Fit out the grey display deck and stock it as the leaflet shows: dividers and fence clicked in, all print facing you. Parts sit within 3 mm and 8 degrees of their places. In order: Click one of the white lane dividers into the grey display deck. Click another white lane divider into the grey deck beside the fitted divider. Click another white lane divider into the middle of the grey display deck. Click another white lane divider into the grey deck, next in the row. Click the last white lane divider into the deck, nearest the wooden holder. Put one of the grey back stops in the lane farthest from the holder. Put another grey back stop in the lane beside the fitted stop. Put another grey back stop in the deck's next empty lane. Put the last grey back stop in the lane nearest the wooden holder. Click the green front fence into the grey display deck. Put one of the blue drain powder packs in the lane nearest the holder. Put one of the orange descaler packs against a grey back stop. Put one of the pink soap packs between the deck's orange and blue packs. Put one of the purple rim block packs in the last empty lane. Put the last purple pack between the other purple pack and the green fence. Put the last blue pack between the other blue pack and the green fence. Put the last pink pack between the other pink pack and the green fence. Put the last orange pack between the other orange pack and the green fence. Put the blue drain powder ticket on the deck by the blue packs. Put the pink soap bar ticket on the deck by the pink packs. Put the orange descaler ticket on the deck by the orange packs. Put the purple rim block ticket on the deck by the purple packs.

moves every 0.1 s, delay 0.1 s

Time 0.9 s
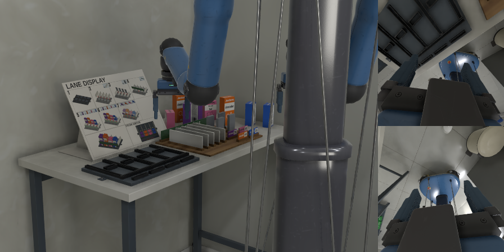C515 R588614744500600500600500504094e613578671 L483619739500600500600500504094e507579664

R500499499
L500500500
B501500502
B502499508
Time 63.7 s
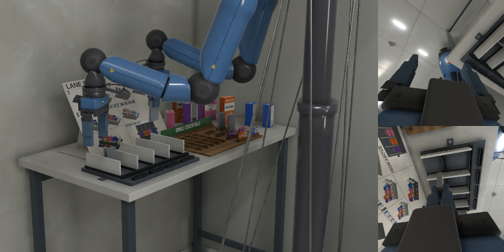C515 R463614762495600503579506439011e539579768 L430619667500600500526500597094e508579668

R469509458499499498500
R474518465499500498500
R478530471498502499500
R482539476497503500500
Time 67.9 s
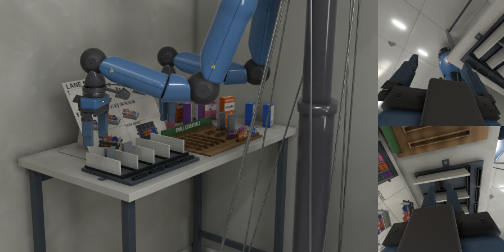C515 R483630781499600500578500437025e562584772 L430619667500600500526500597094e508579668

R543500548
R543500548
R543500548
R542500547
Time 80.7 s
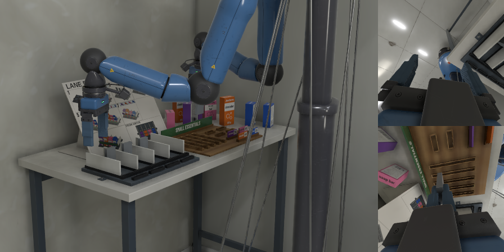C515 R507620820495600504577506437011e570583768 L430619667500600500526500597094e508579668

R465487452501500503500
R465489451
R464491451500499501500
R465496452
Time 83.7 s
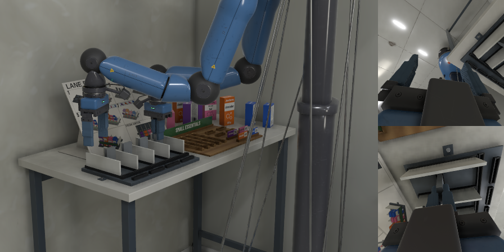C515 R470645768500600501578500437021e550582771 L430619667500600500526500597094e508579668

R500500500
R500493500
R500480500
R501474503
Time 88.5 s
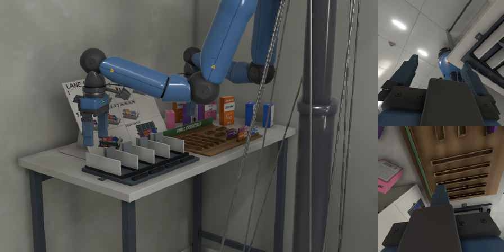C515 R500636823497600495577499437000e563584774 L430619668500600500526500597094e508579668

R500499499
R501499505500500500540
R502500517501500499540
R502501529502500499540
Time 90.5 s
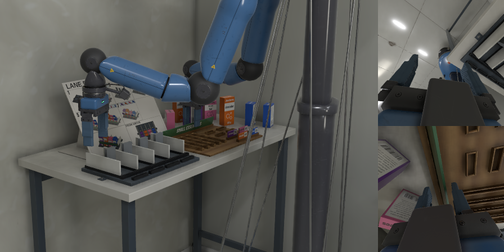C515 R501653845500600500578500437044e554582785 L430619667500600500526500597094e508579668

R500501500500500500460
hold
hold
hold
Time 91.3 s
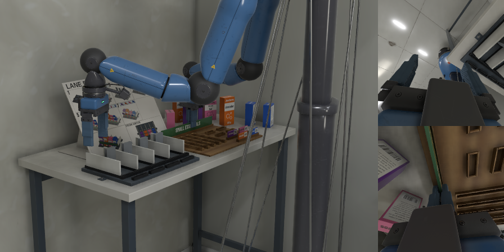C515 R501653845500600500578500437004e553582786 L430619667500600500526500597094e508579668

R500498499
R500489499
R500479499
R500476494
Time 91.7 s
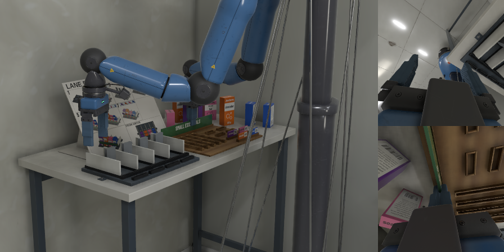C515 R501649845500600500578500437004e554582785 L430619668500600500526500597094e508579668

R500476486499500501500
R498477472498501502500
R497479458496501502500
R496483449496500502500
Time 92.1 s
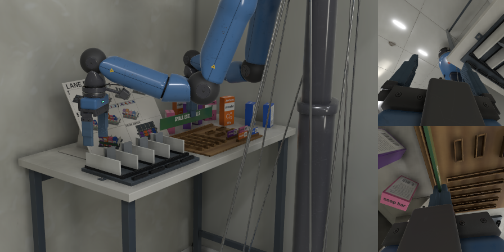C515 R501639833498600497577500437004e559583778 L430619668500600500526500597094e508579668

R495486443496500502500
R496489440497500502500
R495491440
R494494440498500501500
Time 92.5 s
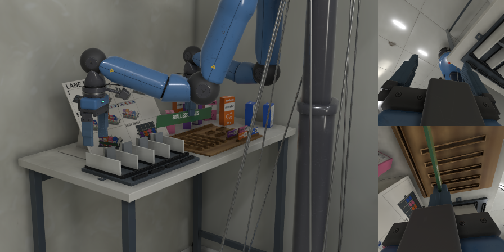C515 R499634810495600494577500437004e567584771 L430619667500600500526500597094e508579668

R494497440
R493499440500500500500
R492500440501500499500
R492501441
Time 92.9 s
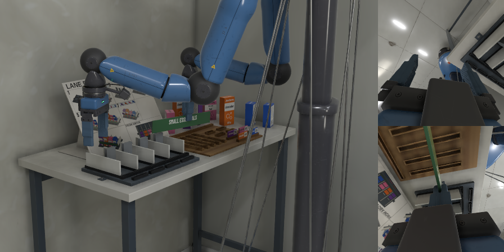C515 R496632780496600496577500437004e577583770 L430619667500600500526500597094e508579668

R490503441500500499500
R488504441501499499500
R485505442501499499500
R480506447501500499500
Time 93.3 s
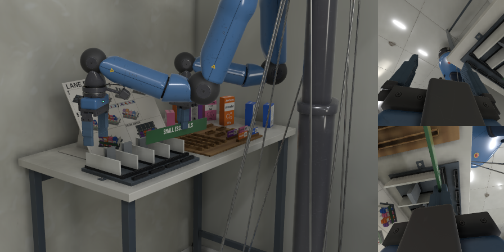C515 R491634755498600498578501437004e570583773 L430619668500600500526500597094e508579668

R476508452501500499500
R472510461500500499500
R470513471500500499500
R475516481500500499500
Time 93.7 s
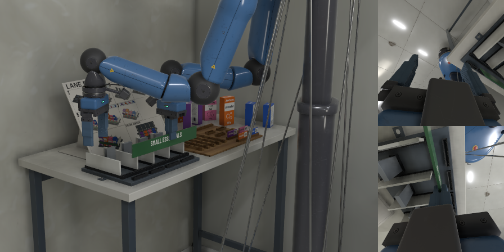C515 R481638739500600500578500437004e558583769 L430619667500600500526500597094e508579668

R483517490
R492514495
R497509498
R500505500
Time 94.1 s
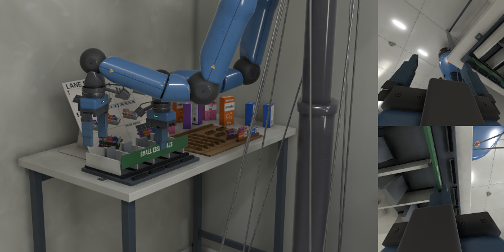C515 R475645734501600500578499437004e549582765 L430619667500600500526500597094e508579668

hold
hold
hold
R500506500501500500500
R500513500
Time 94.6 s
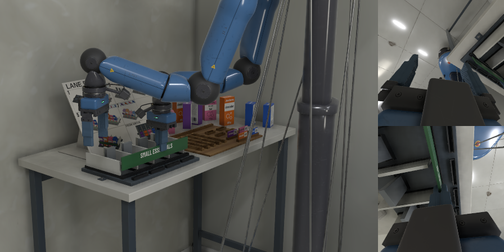C515 R475646734500600500578500437004e548582765 L430619667500600500526500597094e508579668

R500514500
R500512500
R500512500
R500513500
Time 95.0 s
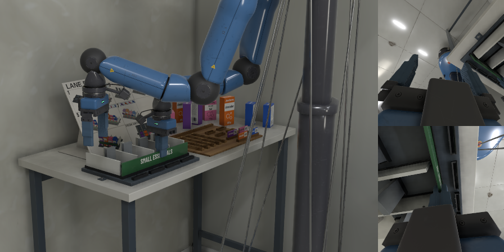C515 R475652734499600499578500437004e548582765 L431618668500600500526500597094e508579668

R500513500
hold
hold
hold
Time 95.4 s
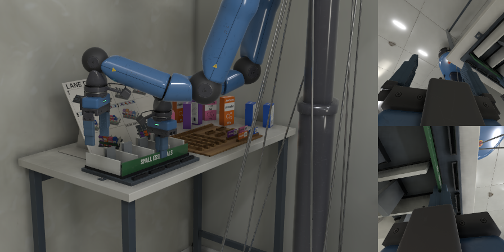C515 R475652734499600500578501437004e548581765 L431618668499600500526500597094e508579668

R500505500
R500498500
R500497499
hold
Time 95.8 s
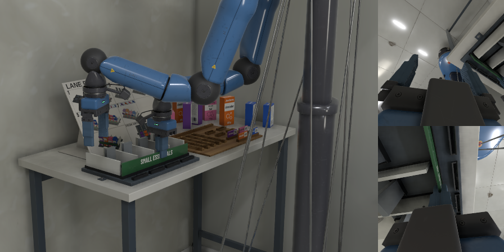C515 R475651734500600500578500437004e548582765 L430619667500600500526500597094e508579668

hold
hold
R500499500
hold
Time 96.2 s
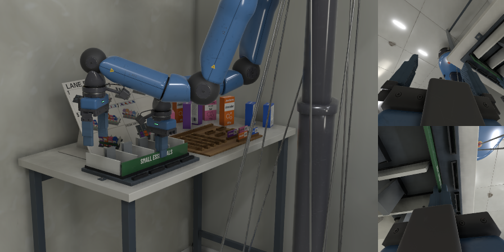C515 R475651734500600501578501437004e548582765 L430618667500600500526500597094e508579668

R500497500
R500492500
R501489500
R501489500
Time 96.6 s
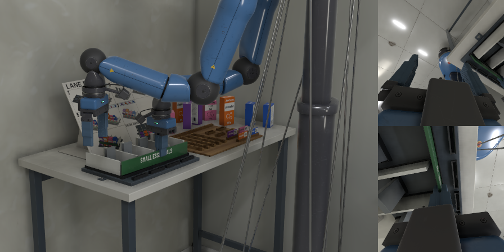C515 R475649734500600501578500437004e549582765 L430619667500600500526500597094e508579668

R500491500
R500495500
hold
R500499500
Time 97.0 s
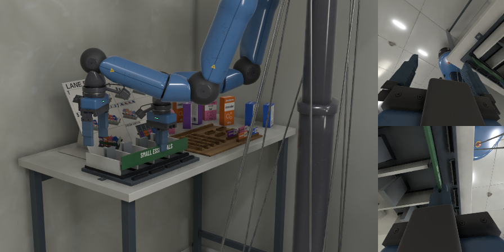C515 R475646734500600501578500437004e549582765 L430619667500600500526500597094e508579668

hold
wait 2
R500507500
R500515500
R500515500
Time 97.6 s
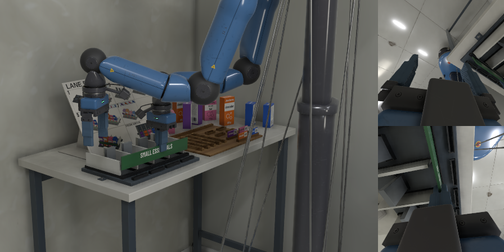C515 R475647734500600501578500437004e548582765 L430619667500600500526500597094e508579668

R500513500
R500513500
R500514500
R500516500
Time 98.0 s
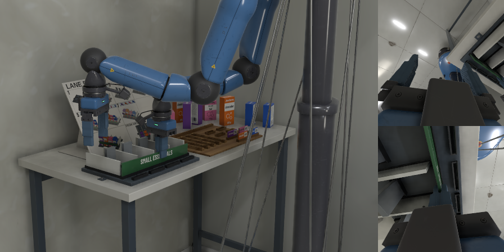C515 R475652734500600501578500437004e547581764 L431618668499600500526500597094e508578668

hold
hold
hold
R501506500
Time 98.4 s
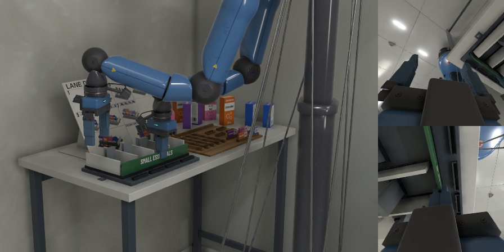C515 R475652734499600501578501437005e547581764 L431618668499600500526500597094e508579668

R500497500
R500488500
R500482500
R502486500
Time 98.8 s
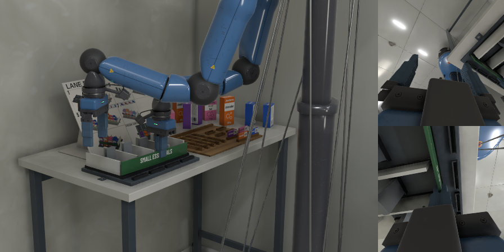C515 R475649734500600501578500437004e548582765 L430619667500600500526500597094e508579668

R502492500
hold
R499499500
hold
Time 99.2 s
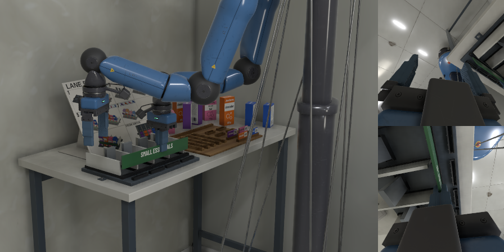C515 R475646734500600501578500437004e549582765 L431618667500600500526500597094e508579668

hold
R500507500500500499500
R501513500
R501514500
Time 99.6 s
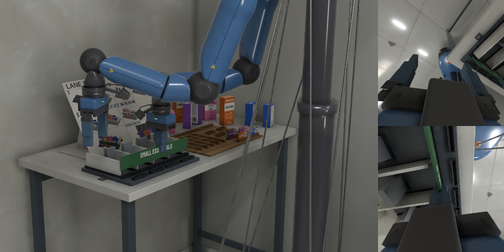C515 R475648734501600501578499437004e548582765 L430619667500600500526500597094e508579668

R500514500
R500514500
R500514500
R500515500
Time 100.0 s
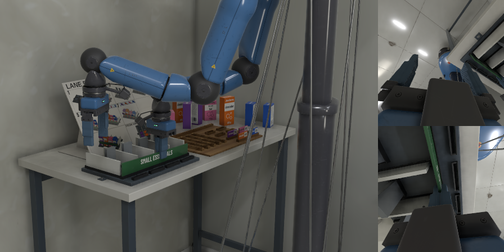C515 R475652734501600501578500437004e547581764 L431618668499600500526500597094e508578668

hold
hold
hold
R500506500
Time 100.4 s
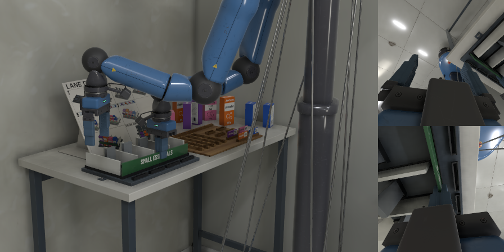C515 R475652734501600501578500437004e547581764 L431618668499600500526500597094e508579668

R500498500
R500496500
hold
hold
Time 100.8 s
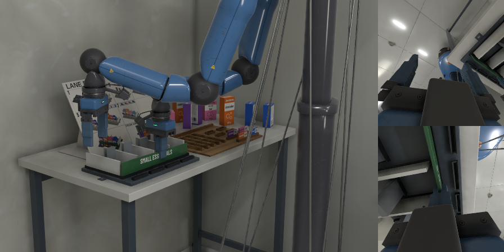C515 R475652734501600501578499437004e547582764 L430619667500600500526500597094e508579668

hold
hold
hold
R500495500
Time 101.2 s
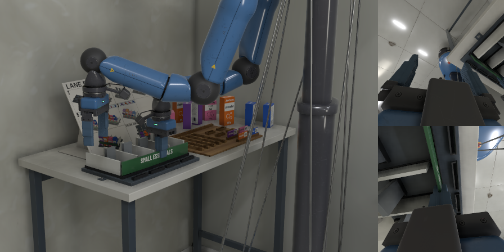C515 R475651734501600501578500437004e548582764 L431618667500600500526500597094e508579668

R500491500
R500489500
R500489500
R500492500
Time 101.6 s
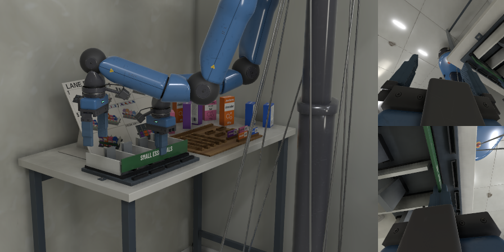C515 R475648734501600501578500437004e548582765 L430619667500600500526500597094e508579668

hold
R500499500
hold
hold
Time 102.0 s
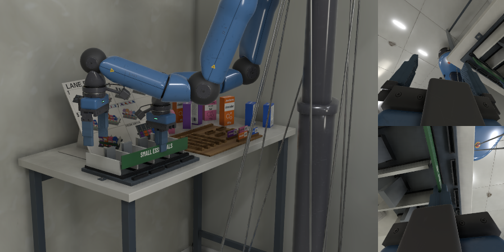C515 R475646735501600501578500437004e548582765 L430619667500600500526500597094e508579668

R501506500501500500500
R501513500
R500515500
R500514500
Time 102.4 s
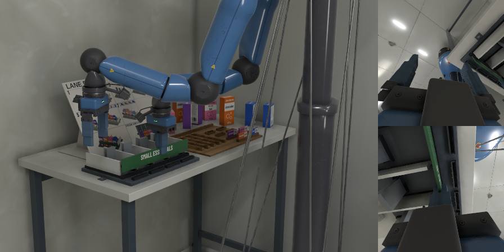C515 R475650734501600502578500437004e547581764 L430619667500600500526500597094e508579668

R500514500
R500514500
R500514500
R500513500
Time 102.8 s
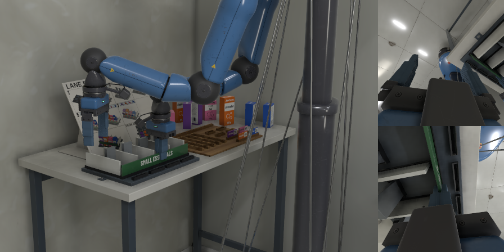C515 R475653735501600502578500437004e546581764 L431618668499600500526500597094e508578668

hold
hold
R500505500
R500498500
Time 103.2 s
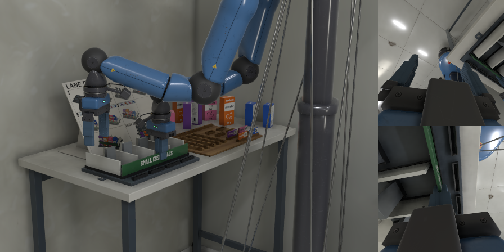C515 R475653735501600502578500437004e547581764 L431618668500600500526500597094e508579668

R500497500
hold
hold
hold
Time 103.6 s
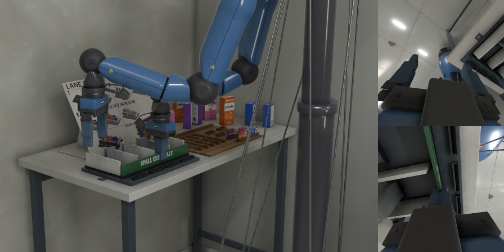C515 R475653734501600502578500437004e547581764 L430619667500600500526500597094e508579668

R500497500500500500514
hold
hold
hold
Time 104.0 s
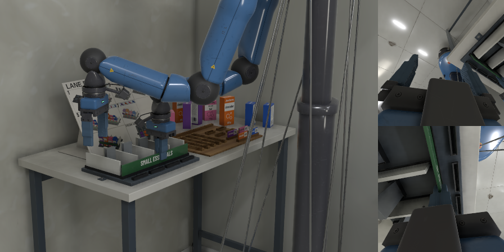C515 R475653734502600502578500437005e547581764 L430619667500600500526500597094e508579668

hold
hold
R500498500
R500485500
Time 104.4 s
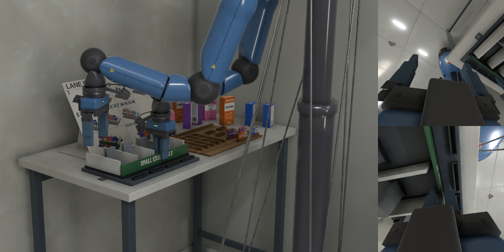C515 R475652735501600502578500437018e547581764 L430619667500600500526500597094e508579668

R501472500
R504472505500501500500
R508478513500503500500
R516483528500507500500
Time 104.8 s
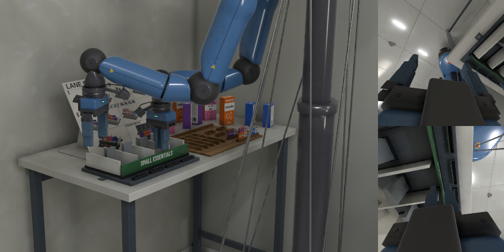C515 R476642736501600501577500436018e550582766 L430619667500600500526500597094e508579668

R524486541500510499540
R529489549500511499540
R531492553500512499540
R532494555500513499540
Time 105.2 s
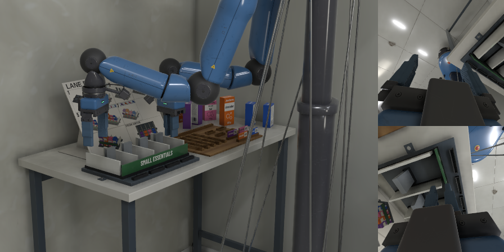C515 R486636755502600501567499425026e565584772 L430619667500600500526500597094e508579668

R532494555500513499538
R533494554500513499500
R533495554501513499500
R532496555501513499500
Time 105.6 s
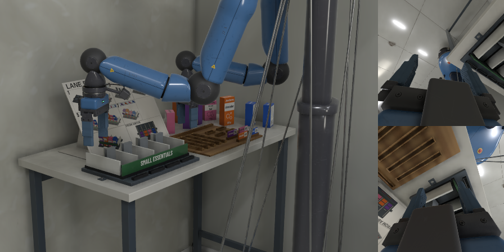C515 R501633779503600499550498414072e579583770 L430619667500600500526500597094e508579668

R532496555501513499500
R533496555501513499500
R533496555501513499500
R533496555502513499500
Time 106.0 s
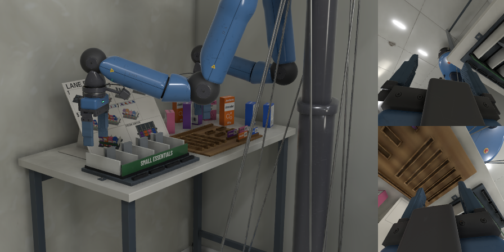C515 R513631800503600498534497406072e581582764 L430619667500600500526500597094e508579668

R533496554502512499500
R534497555501512499500
R534497555501513499500
R534497554502513499500
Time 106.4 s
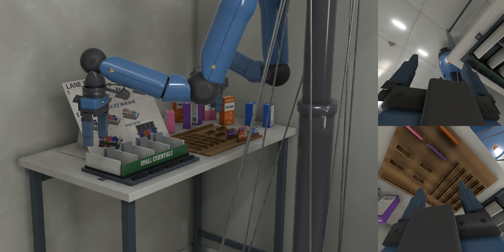C515 R527629824503600498516498401072e573583762 L430619667500600500526500597094e508579668

R535497555502513499500
R535497555501513500500
R535497554501513500500
R536498554502513500500
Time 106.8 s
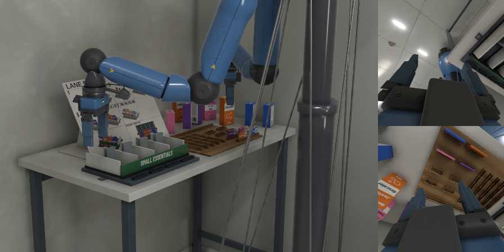C515 R544628851502600498493498400072e564583779 L430619667500600500526500597094e508579668

R535499554502512500500
R535500554501512500500
R533503551501512501500
R527507540502510501500
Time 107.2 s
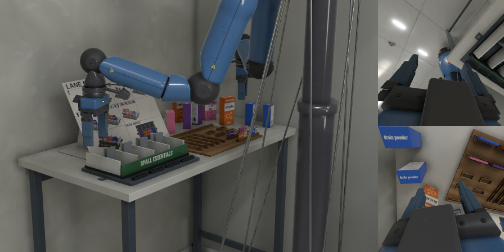C515 R559628875501600499474499403072e564580799 L430619667500600500526500597094e508579668

R519510528502507500500
R510510516
R504508506
R501504502
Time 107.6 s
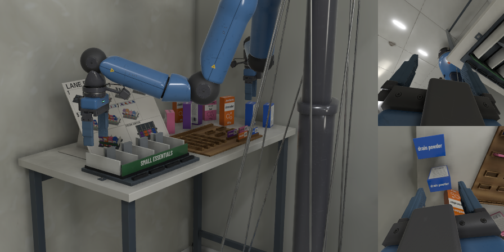C515 R566632885500600500466500406072e566577805 L430618668500600500526500597094e508579668

R500501501500501500500
R500500500
hold
R500502500
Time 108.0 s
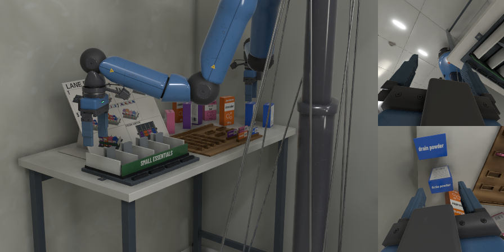C515 R566633886500600500466500406072e566577806 L430619667500600500526500597094e508579668

R500513500
R501524499500501500500
R501521499
R500512500500500500472
